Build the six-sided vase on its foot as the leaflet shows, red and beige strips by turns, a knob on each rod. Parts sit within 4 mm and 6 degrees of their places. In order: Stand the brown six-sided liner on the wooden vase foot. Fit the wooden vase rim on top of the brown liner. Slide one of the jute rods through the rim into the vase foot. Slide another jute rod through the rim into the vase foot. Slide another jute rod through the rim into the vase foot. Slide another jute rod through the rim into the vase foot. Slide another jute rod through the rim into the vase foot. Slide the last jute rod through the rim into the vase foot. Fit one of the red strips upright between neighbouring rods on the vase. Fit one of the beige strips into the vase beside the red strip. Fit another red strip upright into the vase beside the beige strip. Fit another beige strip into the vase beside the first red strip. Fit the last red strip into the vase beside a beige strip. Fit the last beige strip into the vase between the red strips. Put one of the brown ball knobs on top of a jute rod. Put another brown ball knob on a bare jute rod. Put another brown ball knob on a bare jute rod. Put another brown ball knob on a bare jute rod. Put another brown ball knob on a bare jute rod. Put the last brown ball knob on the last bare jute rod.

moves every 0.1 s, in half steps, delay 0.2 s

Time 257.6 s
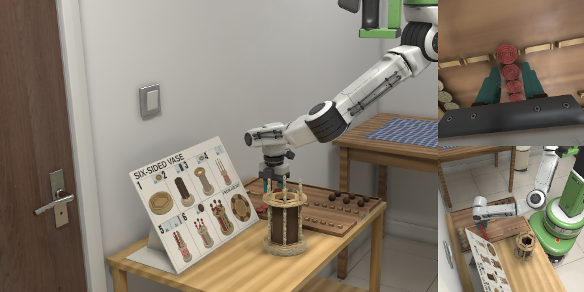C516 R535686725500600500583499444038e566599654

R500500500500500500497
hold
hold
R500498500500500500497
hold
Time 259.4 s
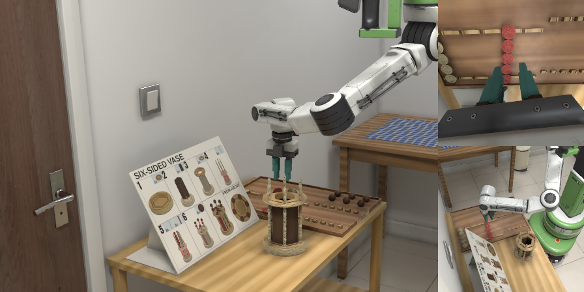C516 R543658711499600500593501462029e569588633

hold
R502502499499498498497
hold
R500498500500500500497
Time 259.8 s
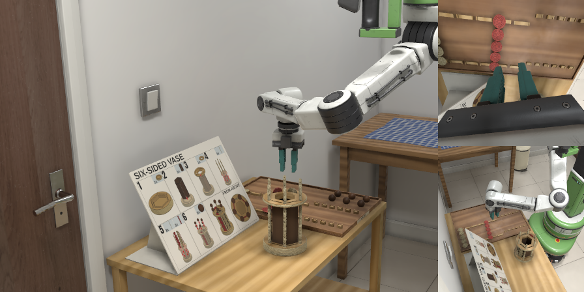C516 R545653707500600500595500469023e571587628

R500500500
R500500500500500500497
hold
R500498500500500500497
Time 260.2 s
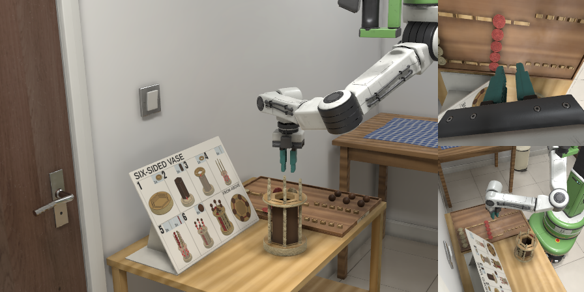C516 R545653707500600500595500469017e571587628

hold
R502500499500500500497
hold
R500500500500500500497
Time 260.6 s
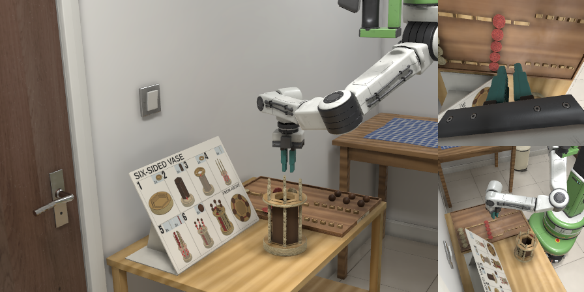C516 R545653707500600500595500469011e571587628

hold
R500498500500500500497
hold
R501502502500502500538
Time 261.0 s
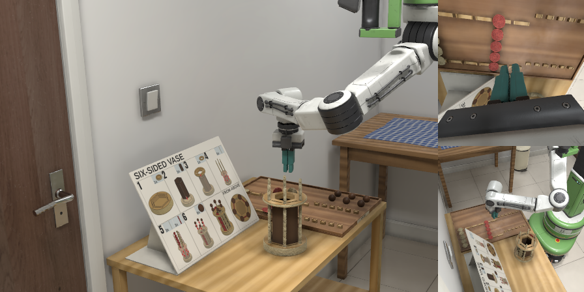C516 R545653707500600500595500469000e571587628

R498512509500508500500
R495522518501514502500
R494532529501522504500
R492542536501530504500
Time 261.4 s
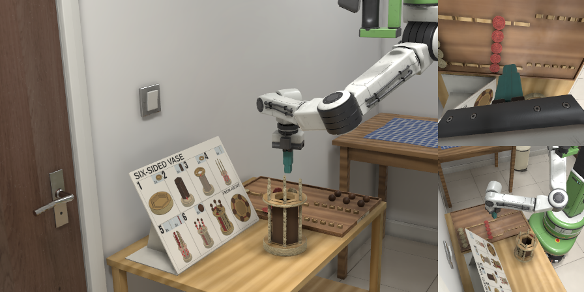C516 R545656709500600500593500464000e570588630

R491554540499534504500
R490562538499532504500e485514542
R492566531501528502500e490518538
R494562523501520502500e498522530
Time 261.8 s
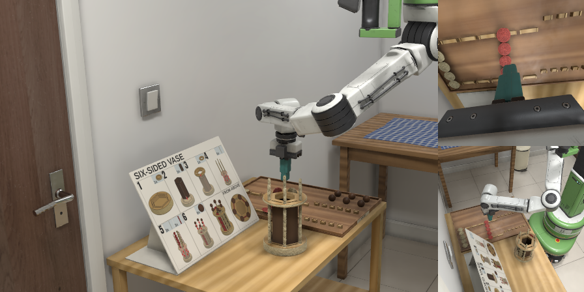C516 R543667717497600501583503444001e567591639

R497548511501510502500e504520520
R499528504
R500512500
hold
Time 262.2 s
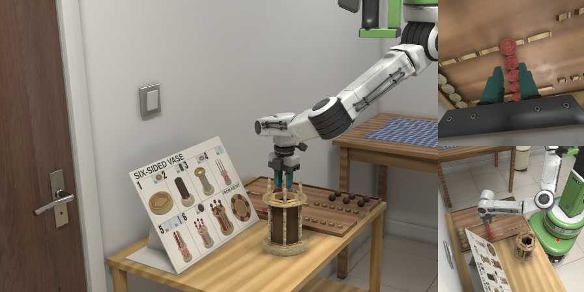C516 R542677720496600501577503436037e567595643

hold
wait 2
R500506500506500505500
R500512500509500510500
R502518499512500511500
